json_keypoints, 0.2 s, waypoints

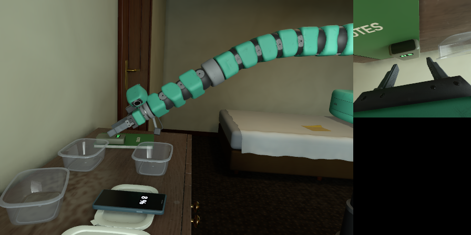R 947 23 61, 84 11 -54, -14 99 -1, 74. Camera 686 873 310, 5 -97 -22, -100 -6 6
{"arm": {"points": [847.0, 9.4, 125.7, 953.9, -23.2, 61.7, 940.8, 69.5, 61.0]}}

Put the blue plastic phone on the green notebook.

{"arm": {"points": [826.3, 42.6, 143.0, 932.4, 5.0, 78.0, 920.1, 104.0, 77.2]}}
